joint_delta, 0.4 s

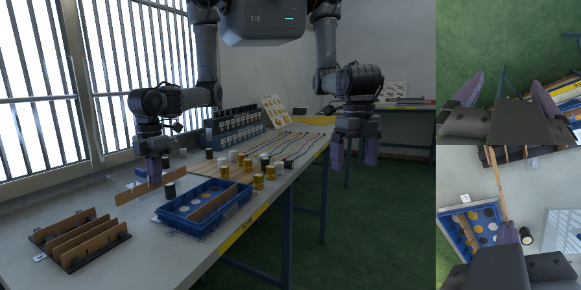R joints -6 -3 35 101 14 -94 1, 312 -470 98, 0 0 -100, -77 -64 0, 2. L joints 12 -6 -26 81 -1 -95 28, 463 33 121, 0 0 -100, 0 -100 0, 94. Torso joints 627. Base. Camera 950 -444 332, -94 23 -24, 25 97 -6

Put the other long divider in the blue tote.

R415489333570539513624498 L500500500501500500500500 B500500500
